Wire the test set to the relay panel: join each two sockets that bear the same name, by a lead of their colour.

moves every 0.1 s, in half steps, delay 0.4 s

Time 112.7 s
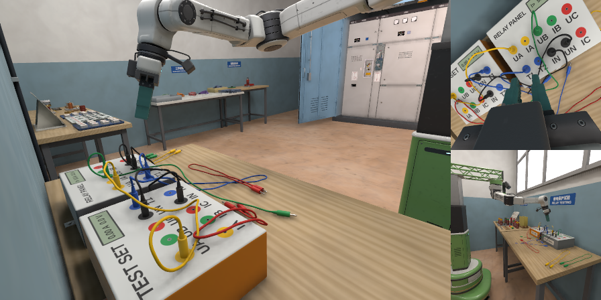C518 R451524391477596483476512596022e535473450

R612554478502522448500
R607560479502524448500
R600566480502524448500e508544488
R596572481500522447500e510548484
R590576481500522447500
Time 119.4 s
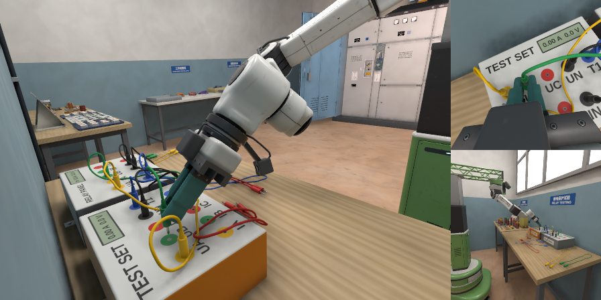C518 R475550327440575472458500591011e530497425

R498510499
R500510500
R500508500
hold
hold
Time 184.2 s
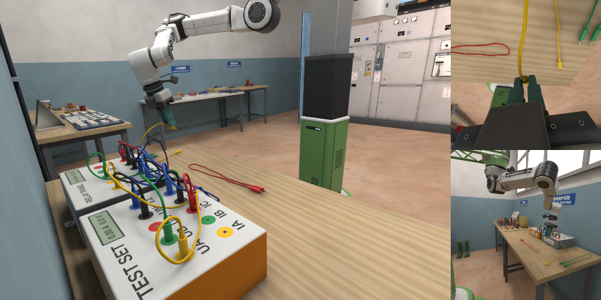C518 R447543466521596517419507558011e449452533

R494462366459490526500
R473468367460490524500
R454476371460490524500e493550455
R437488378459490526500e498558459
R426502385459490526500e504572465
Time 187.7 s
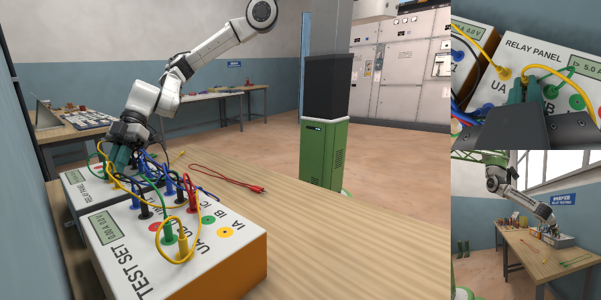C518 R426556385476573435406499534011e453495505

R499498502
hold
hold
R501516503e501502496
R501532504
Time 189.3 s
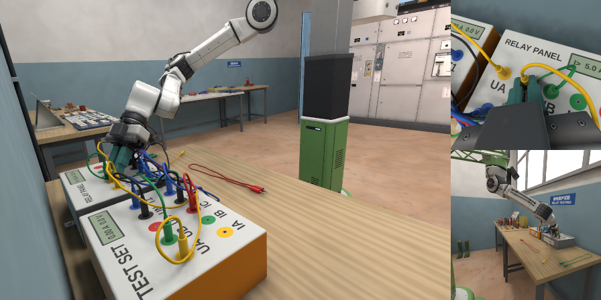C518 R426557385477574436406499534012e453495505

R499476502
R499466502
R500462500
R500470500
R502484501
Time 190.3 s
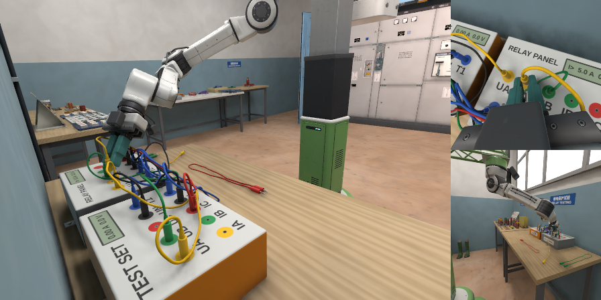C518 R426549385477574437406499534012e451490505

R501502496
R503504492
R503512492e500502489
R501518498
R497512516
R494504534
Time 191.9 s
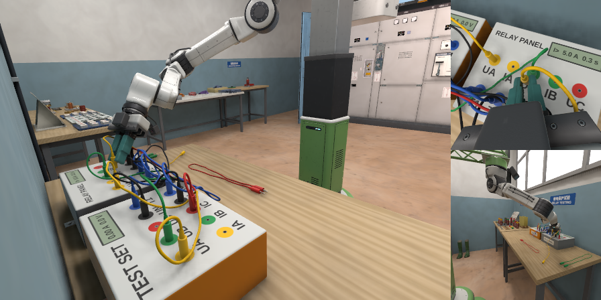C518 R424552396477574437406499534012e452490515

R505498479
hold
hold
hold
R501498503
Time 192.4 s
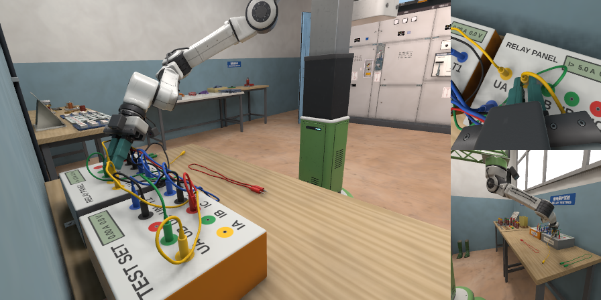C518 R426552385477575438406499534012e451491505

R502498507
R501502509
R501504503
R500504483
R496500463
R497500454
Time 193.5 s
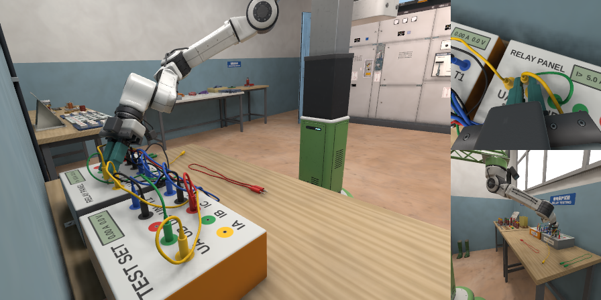C518 R426552379477575438406499534012e451492499

R503498533
R507496560
R506496561
R505498546
R502500524
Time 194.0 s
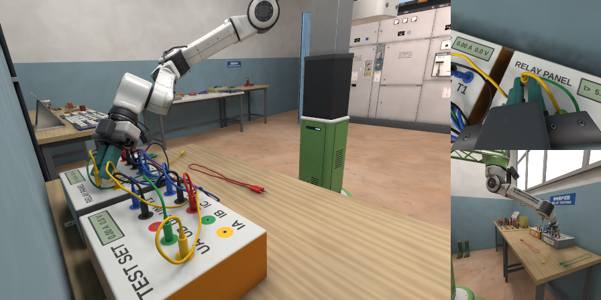C518 R425552373477574437406499534012e451491492

hold
hold
hold
R501500503
R501502503
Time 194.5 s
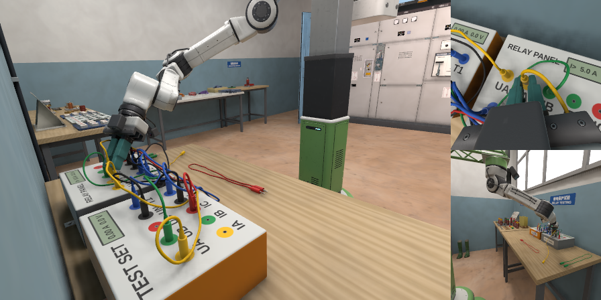C518 R427552385477574437406499534012e452492504

R499506502
R500508500
R500510500e499500496
R500510500
hold
hold
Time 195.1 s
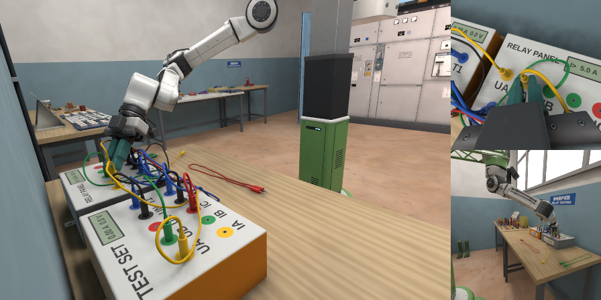C518 R426552385477574437406499534012e452492505

hold
R500512500
R501522503
R501528503
R501532503
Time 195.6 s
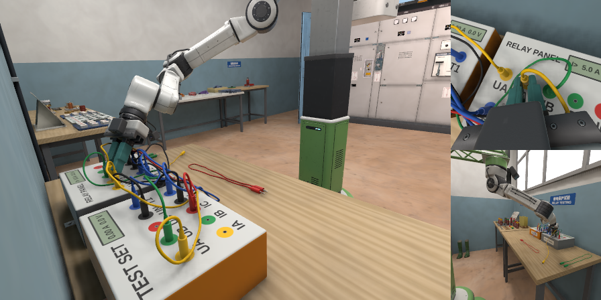C518 R426554385477574437406499534012e452493504

R501530503
hold
R501514503
R501504503
R501502503
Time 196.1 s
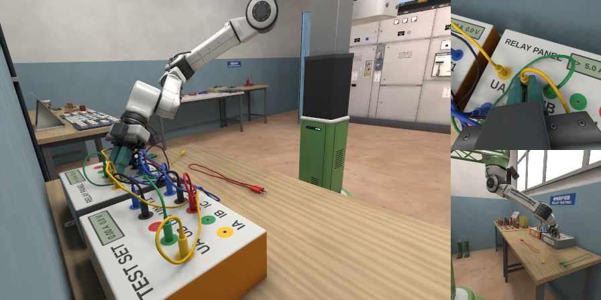C518 R426557385476573436406499534012e454496505

R502500501
hold
hold
hold
R501500503501500498510
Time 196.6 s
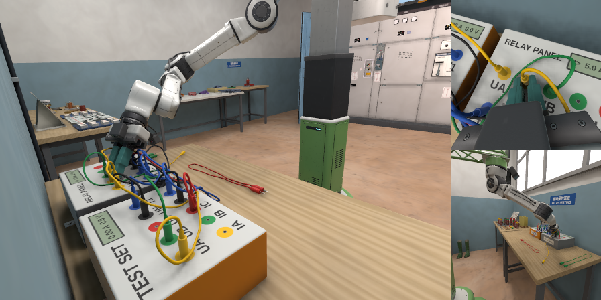C518 R426557385476574437406499534012e453495504

hold
hold
hold
hold
hold
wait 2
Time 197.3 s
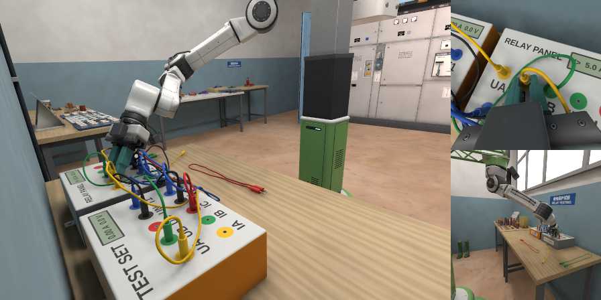C518 R427557385477574437406499534021e453495504

R505474515
R512444527e487468536
R518412532e481448542
R528398529502500501500e478438537
R549406541510502497500e480430533
R571432557520502492500
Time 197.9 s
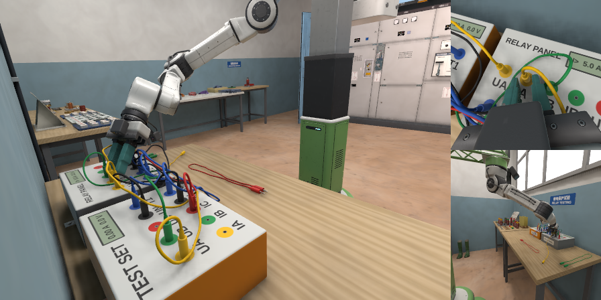C518 R427553387477574437406500534022e453494505

R585466572534504487500
R593498586545506482500e482428496
R589522595550506479500e485436488
R582534603552506478500e489450490
R569540611552506478500e493458491
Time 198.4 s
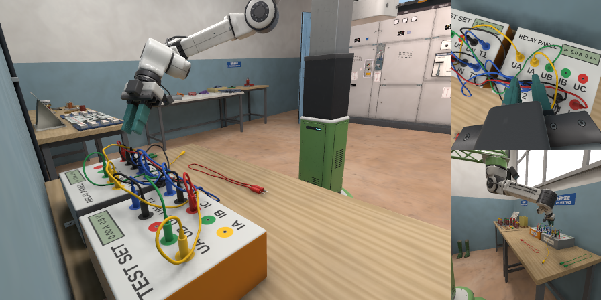C518 R440532399479581445406499535022e448478515

R553544619552506478503e496466501
R534544625551508476500e499476508
R517542627551508476500e500480511
R496540626551508476500e500482511
R477538624550508473500e501488509
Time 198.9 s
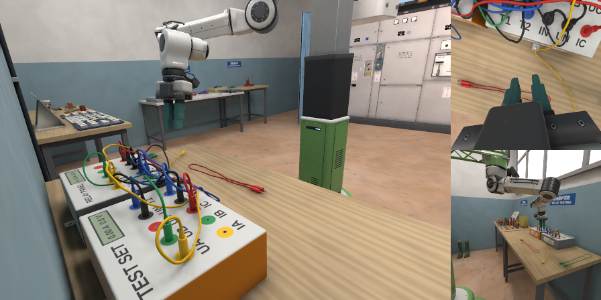C518 R460539425493599486409499541022e445463515

R460534619550508473500e500496500
R447530613550506473500e498502489
R437530605548506472500e496516475
R433532599545506474500e496526469
R440538591537506479500e499536474
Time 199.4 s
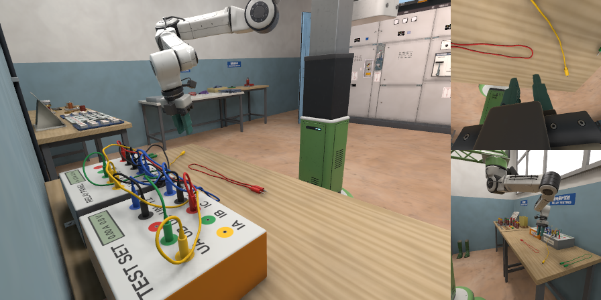C518 R460549458516594530412500547025e445459518

R452544581526504486500e502540484
R472548562515502493500
R487544542508500496500
R496528522
hold
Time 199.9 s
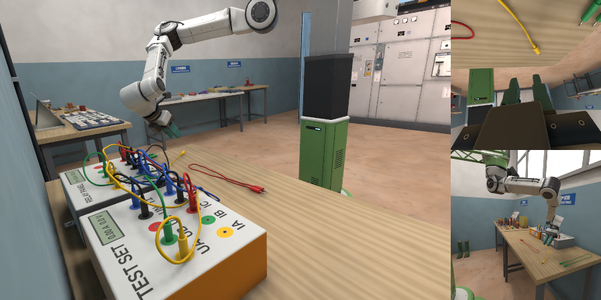C518 R445558484537571560414500552025e444463514

hold
hold
R506514508
R511530517
R514536520
R512534519499500502500
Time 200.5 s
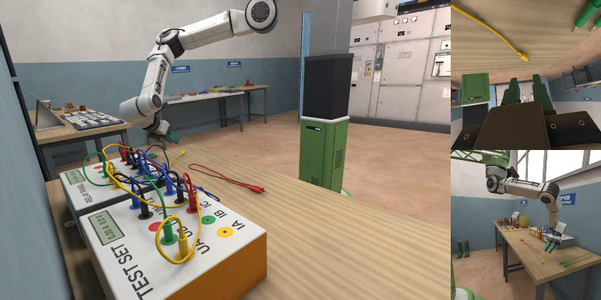C518 R442566491539567564415500552025e445470514

R512534519
R515536518
R513532517
R509528516e504514501
R505520510
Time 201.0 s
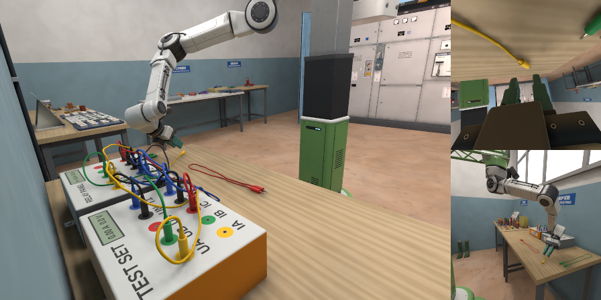C518 R445572495538567564415500552025e447474516

R502512505
hold
hold
R501500498500500500475
hold
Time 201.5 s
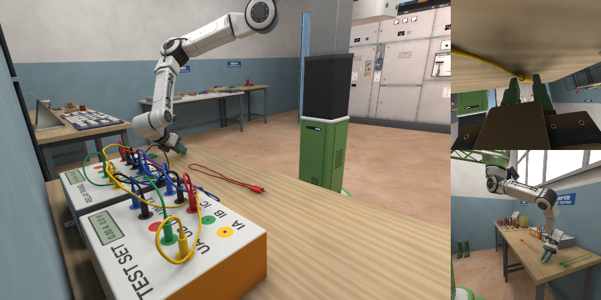C518 R447580499538567564415500552025e448479517

hold
hold
hold
hold
hold
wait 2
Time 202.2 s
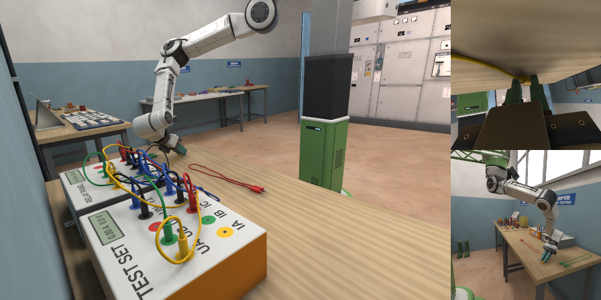C518 R448581499538567564415500552014e448479517

hold
hold
hold
R507470487
R514438471
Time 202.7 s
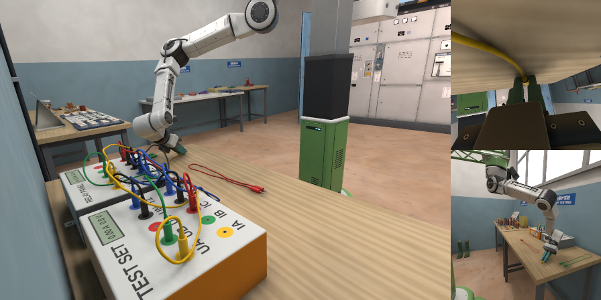C518 R448581499538567564415500552012e448479517

R523422447
R535426425497502501500e485456476
R543432409495502502500e485462463
R545438403492502504500e489472460
R548446400490502505500e491480454
R549452398489502507500e492482451
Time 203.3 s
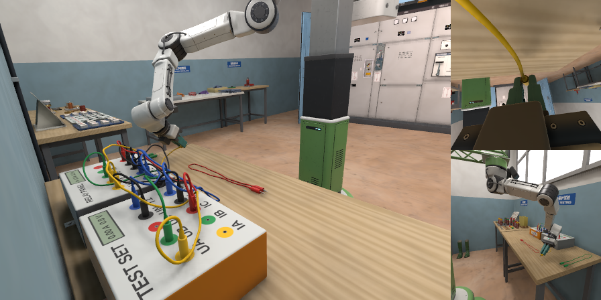C518 R451569491538568563415499552012e447473517

R552456395487502508500e494486451
R552460395484504509500e495484447
R552462395481504510500
R554464394481502510500
R557466393479502512500
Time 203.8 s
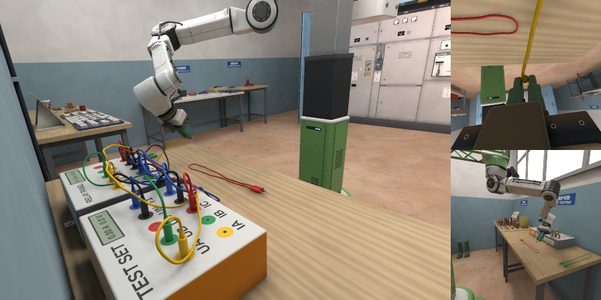C518 R464554465535575557415499553012e444465506

R555470392476502515500
R555470392475502517500e506486434
R556472390475500517500e508482429
R554472390472500518500e513484428
R552472389470502519500
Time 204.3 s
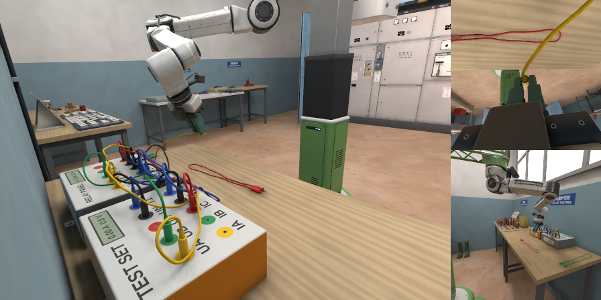C518 R478544437527586542416499555012e443462491

R553472387467502522500
R551476386464500523500
R547474385464500523500e532488420
R544474382462500525500e538488418
R539474378461500526500e541492421
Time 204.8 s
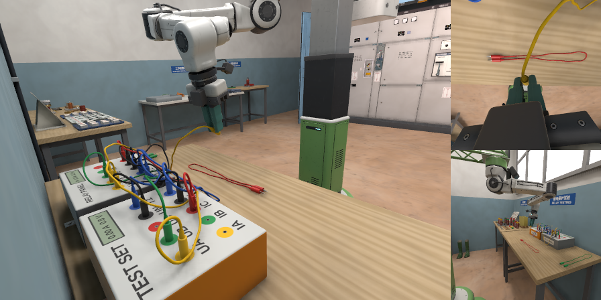C518 R492537407512597519417499556012e446459472

R533476376458500528500e547500421
R522472372456500529500e549500426
R511476372455500531500e549504433
R495484371457500531500e549514441
R479492374460500528500e545520450
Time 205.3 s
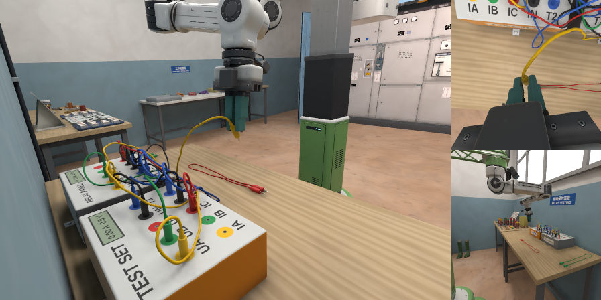C518 R504530376489598486418499557012e455457451

R462520387467500522500e539534463
R452552407477500517500e535552472
R458582439485500512500e529564483
R468594465e524564492
R479588486e518556498
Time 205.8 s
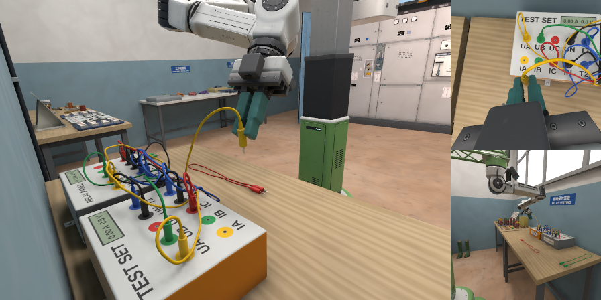C518 R504526342466581452418499557012e468458434

R487570495e515544501
R493540502
R495514502
hold
hold
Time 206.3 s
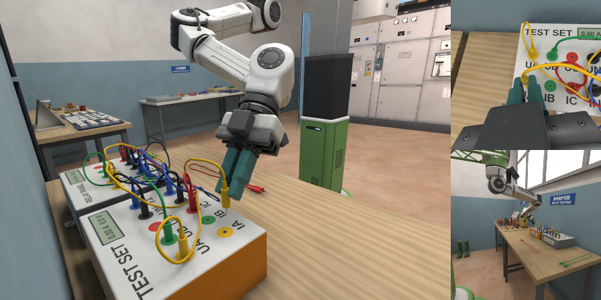C518 R497547330461574446418499557012e476472429

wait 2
R500506500
R498512499
R498514499
R500510500
R500510500
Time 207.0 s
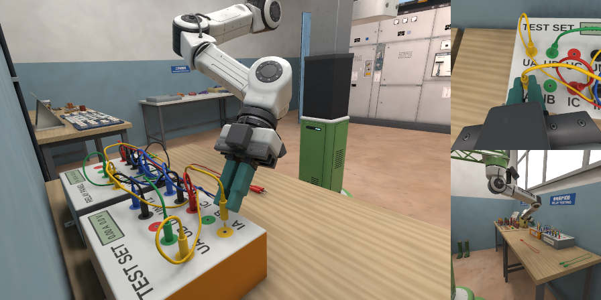C518 R496550330461574446418499558012e477476429

R500510500
hold
hold
hold
R500512500
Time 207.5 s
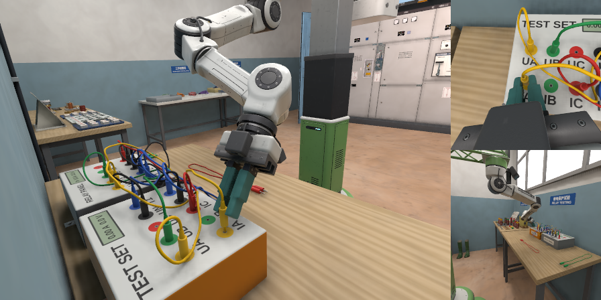C518 R496553330461574446418499558012e478478429

R502522501
R501530503e507510498
R501532503e510514495
R501530503
hold
R501512503
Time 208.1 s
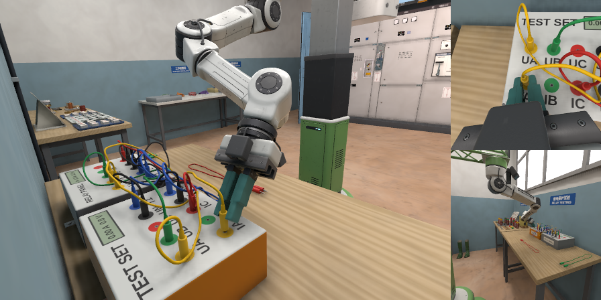C518 R496555330460574445418499558012e478480429

R499504502
R500500500
R500498500
hold
hold
